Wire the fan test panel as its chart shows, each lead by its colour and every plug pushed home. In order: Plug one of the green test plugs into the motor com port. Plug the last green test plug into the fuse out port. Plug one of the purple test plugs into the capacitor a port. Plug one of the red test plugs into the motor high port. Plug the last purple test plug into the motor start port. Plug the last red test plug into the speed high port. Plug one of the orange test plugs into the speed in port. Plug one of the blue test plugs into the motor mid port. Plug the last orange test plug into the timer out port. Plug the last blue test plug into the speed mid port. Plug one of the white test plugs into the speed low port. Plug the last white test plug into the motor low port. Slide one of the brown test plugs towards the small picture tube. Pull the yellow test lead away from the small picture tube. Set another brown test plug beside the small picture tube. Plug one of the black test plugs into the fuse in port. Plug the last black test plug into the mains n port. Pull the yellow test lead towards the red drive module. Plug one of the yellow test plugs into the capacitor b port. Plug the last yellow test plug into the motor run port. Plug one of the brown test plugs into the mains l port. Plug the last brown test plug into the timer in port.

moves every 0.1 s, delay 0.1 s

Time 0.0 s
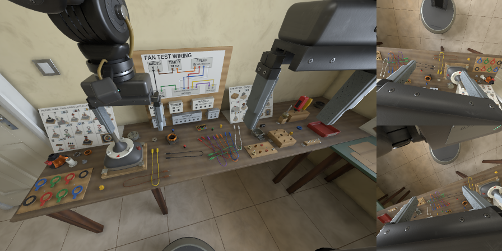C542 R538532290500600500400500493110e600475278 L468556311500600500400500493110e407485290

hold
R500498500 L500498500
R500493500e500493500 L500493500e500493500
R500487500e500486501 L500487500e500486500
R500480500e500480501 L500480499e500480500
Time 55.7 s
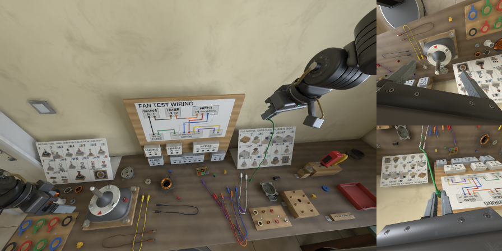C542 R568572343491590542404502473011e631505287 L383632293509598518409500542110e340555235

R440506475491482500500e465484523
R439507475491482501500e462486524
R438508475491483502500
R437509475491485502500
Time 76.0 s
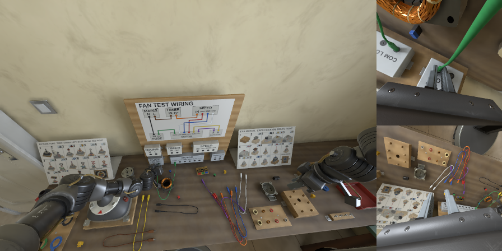C542 R607632310489598516416500446028e658556260 L447704376508559581403525491011e401617298

L500500501e500499501
L500500499
L501500498501500500517
hold
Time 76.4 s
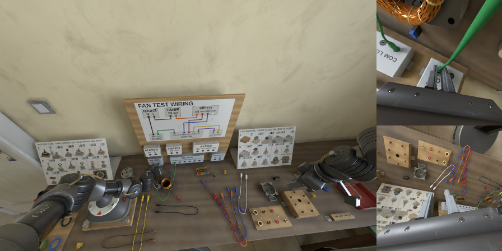C542 R607632309489598516416500446028e658556258 L447703373507558581404525490011e400617296

hold
hold
hold
hold
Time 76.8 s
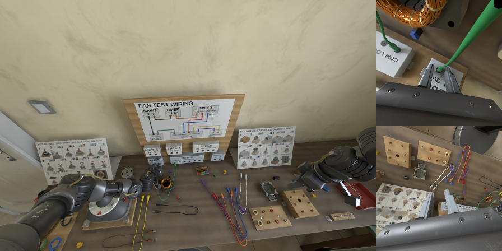C542 R606632309489598516416500446028e658556259 L447703373507558582404525491028e400617297

hold
hold
R500506501500496500500 L499494493
R499514504499491499500 L497487485
R498524507498483498500 L493478475
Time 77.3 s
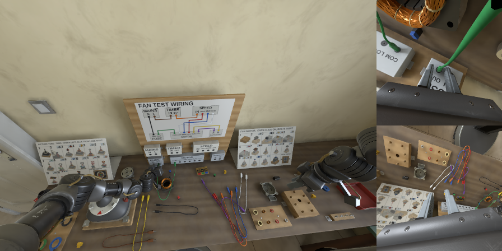C542 R606633309489598516417500444028e658556259 L447703372507558581404525491028e400617296

R496530509498477498500 L489472468499501501500e466479496
R496536509498472497500 L482466463496502502500e458471494
R495538509498470497500 L476464461495504503500e454467490
R495539508497468497500 L471463460494505504500e452464486
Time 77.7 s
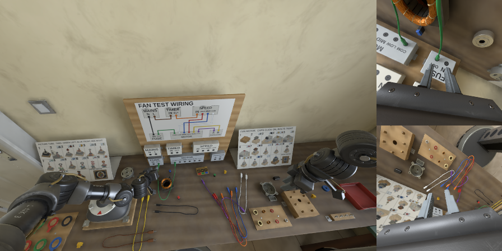C542 R606645313488599509437500422028e656559267 L443692360507560580403523491028e386609294

R495538507497468498500e487511532 L469464461493505505500e453462482
R494536506497467498500 L468463462491505505500e454458478
R493534505497467497500 L467464463490506506500e454460468
R492532502497467497500 L465464463489508507500
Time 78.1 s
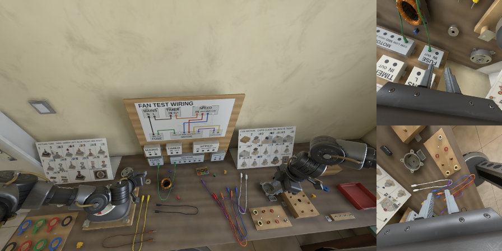C542 R603661316489599499478497403028e651564280 L431677344508568573401516496028e367594287

R492529501496467497500 L465465463488509507500
R492527499495468497500 L465465464487509507500
R491525498495468497500 L464466464486510508500
R491523496494467497500 L462467463485511509500
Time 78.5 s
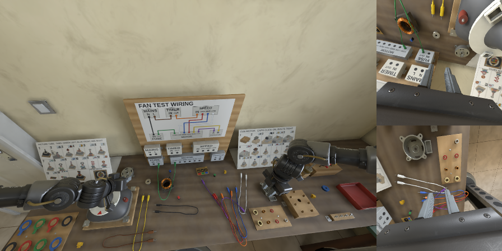C542 R600673317496599490524491403028e643570293 L417662330509579561400507506028e352575275

R490520495493467498500 L462469462485511508500
R489519494492468498500 L462468461485511507500
R488517494492468499500 L462469460485511506500
R488515494491468500500e469510527 L463469461486511505500
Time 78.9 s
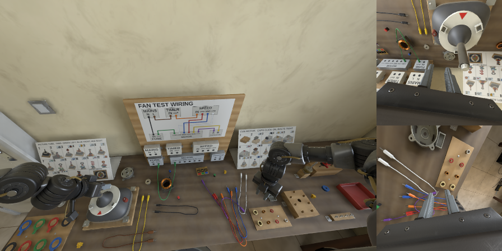C542 R596682314506598480564481426028e633577304 L402649314509590543402499521028e344559260

R488515494490468500500e467511526 L464470463486510504500
R487514495489469501500e466511524 L470475468488509503500
R486513494488469502500 L476480474491507502500
R487512495487469503500 L483486481493505501500
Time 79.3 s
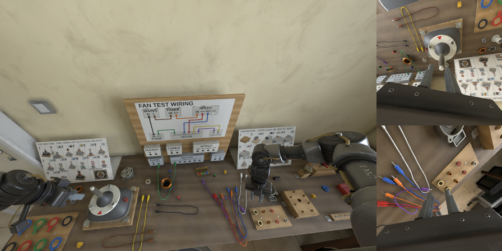C542 R591689312517594472590473464028e620582315 L389637300509596525407499536028e340555242

R486513496487470504500 L488490487495503501500
R486513496486470505500 L493495493497502501500
R486512497485471506500 L496497497
R486513497485471507500
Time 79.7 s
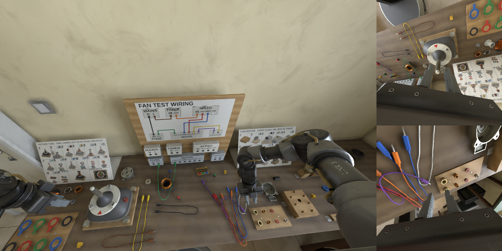C542 R586694310526589463597476510028e606587322 L384632294509598519409500541028e340556235

R486513497485473508500
R489513497487477507500
R491512498489482506500
R494512499493488504500
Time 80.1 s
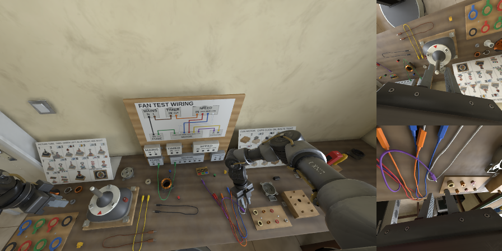C542 R580699309532584456587492549028e591593325 L383632293509598518409501541028e340556235

R496511500496493503500
R498508500498496501500
R499504499
R500502500
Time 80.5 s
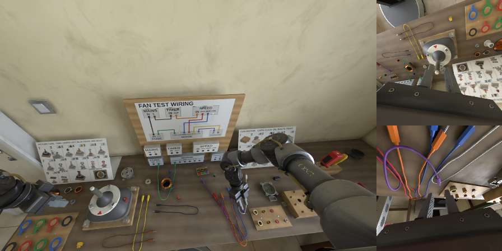C542 R578703309534582454580500560028e585597325 L383632293509598518409501541028e340556235

hold
hold
hold
R504500496500500500490
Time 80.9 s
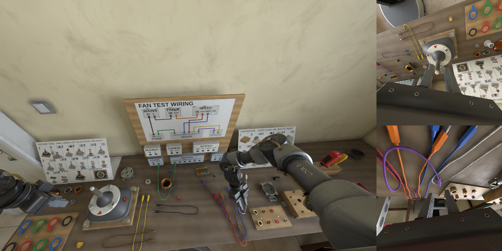C542 R578704309535582454580500560028e584597325 L383632293509598518409501541028e340556235

R508502491
R513505484500501501500
R516509482
R515515485
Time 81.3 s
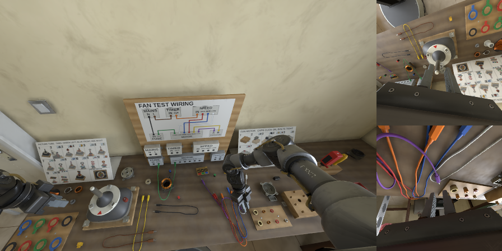C542 R582705305534582454581500559018e588597324 L383632293509598518409501541028e340556235

R509521492
R498521503e489519492
R490517512e481518495
R488511516
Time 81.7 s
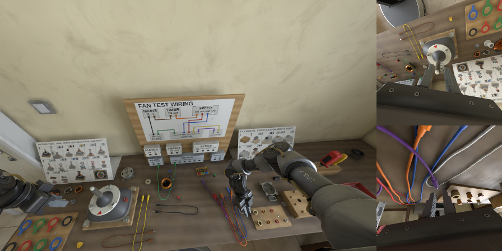C542 R584713303533582454581501559018e588603321 L383632293509598518409500541028e340556235

R490506514
R494503508
R497501504
R499501501500500500500
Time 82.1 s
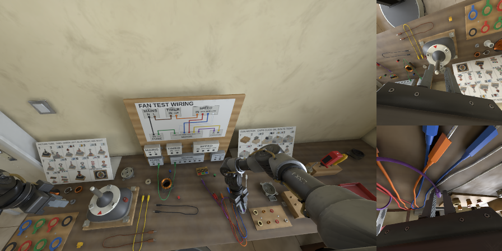C542 R581715308534582453581500559018e582606320 L383632294509598518409501541028e340556235

hold
hold
R500501501501500500482
hold
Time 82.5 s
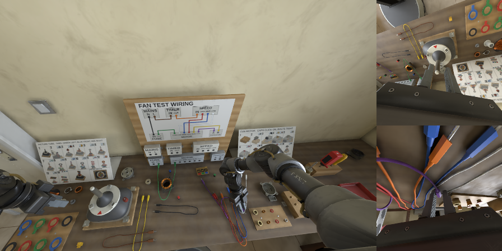C542 R580715308534582453581501559018e581607320 L383632294509598518409501541028e340556235

hold
hold
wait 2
R500493500499502502500
R499483499497504505500
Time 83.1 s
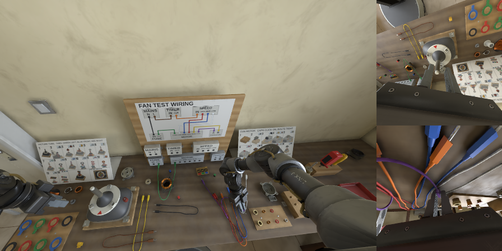C542 R580715308534582453581501559011e581606321 L383632294509598518409501541028e340556235

R496472496496510508500
R493464494495516509500
R492462492494522509500
R490463492493525507500
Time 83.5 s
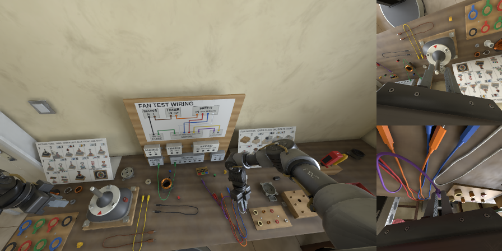C542 R579705306520582447587510548011e593599321 L383632293509598518409501541028e340556235

R489467492493527505500
R488470493492528503500
R489472493492528502500
R489474494492528500500
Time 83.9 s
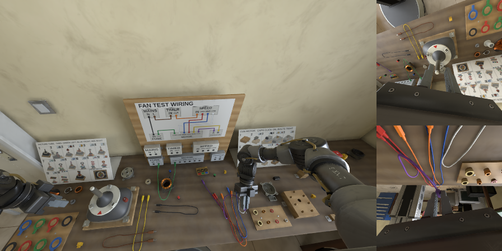C542 R574692304492577437597520512011e609593317 L383632293509598518409501541028e340556235

R489476495492528499500
R489479496491527498500
R490480498491527496500
R490482499491527495500
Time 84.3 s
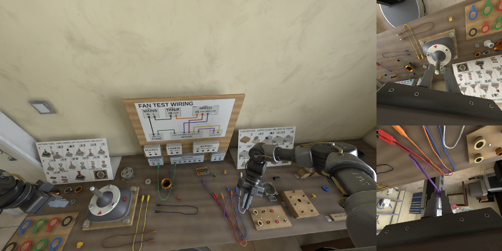C542 R569682302468571437594518472011e620591310 L383632294509598518409501541028e340556235

R490484500491527494500
R491486500490527493500
R491488502491527492500
R491490504491527491500
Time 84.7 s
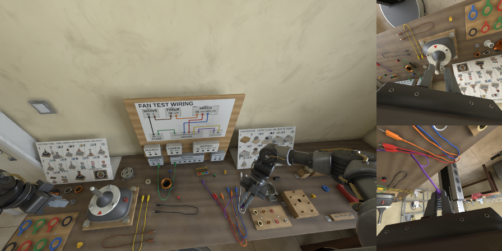C542 R565675301451566444578505437011e630590302 L383632293509598518409501541028e340556235

R492493505491526490500
R493494506492526490500e515496483
R493496508493527489500e514495484
R493498509493527488500
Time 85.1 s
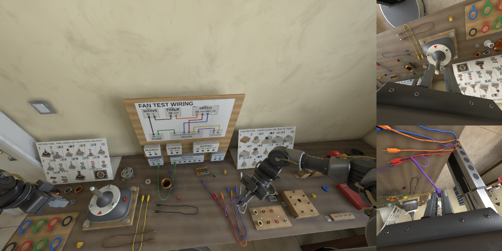C542 R562672303441568456549487414011e636589294 L383632293509598518409501541028e340556235

R494499510493527488500
R495501511493527487500
R496502513494528487500
R496503515494528486500
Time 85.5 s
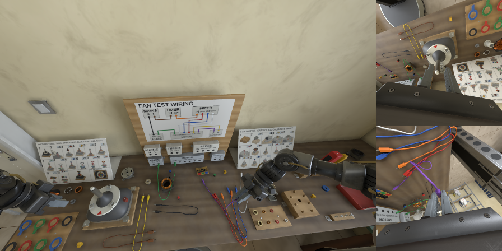C542 R560671307440575472510472404011e640589289 L383632294509598518409501541028e340556235

R496504517494528486500
R496505519495528485500
R497507521496528484500
R498507523496528483500
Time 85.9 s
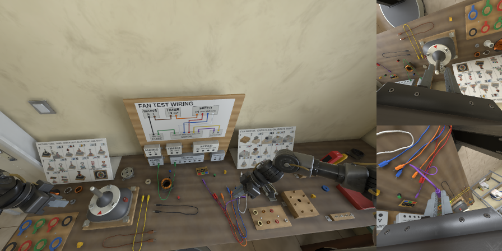C542 R558673314448585488467467412011e640590289 L383632294509598518409500541028e340556235

R497508526497528483500
R497508530499529483500e475506528
R496509535502529484500
R495509540505528485500
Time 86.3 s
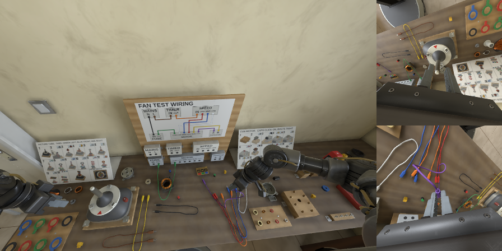C542 R557676323464593500433474430011e632593297 L383632294509598518409500541028e340556235

R493509545508526488500
R490509551512525491500
R488509556515522495500
R487509559518519498500e474512512
